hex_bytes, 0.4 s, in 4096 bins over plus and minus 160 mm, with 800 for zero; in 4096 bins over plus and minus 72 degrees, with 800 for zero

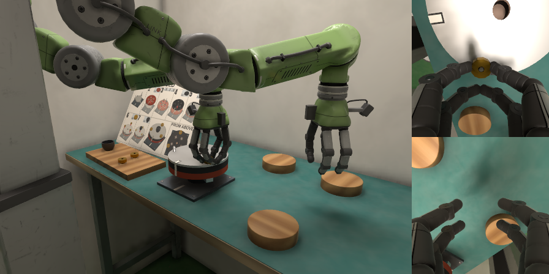R 268 266 628, 0 100 0, 3 0 -100, 49, tips 18 -33 147, 18 33 146, -18 33 147, -18 -32 147. L 9 297 739, 0 100 0, 78 0 63, 19, tips 19 18 146, 18 -17 146, -18 -6 143, -18 6 142. Base. Camera 406, -1 30 95, 100 2 0

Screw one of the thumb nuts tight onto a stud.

8008008008008008009AF8008008008008008008008008008008008007F18248007FE7F8715BA07FF87A8088007828068007278328008D7831800800800
